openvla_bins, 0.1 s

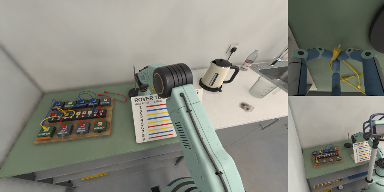R 13 52 874, 11 67 74, 31 -73 61, 10, tips 0 -16 131, 9 6 131, -10 6 132. Base. Camera 1554, 0 -68 -73

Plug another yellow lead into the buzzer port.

128 132 132 128 129 128 0 128 128 128 128 128 128 128 128 128 128 128 128
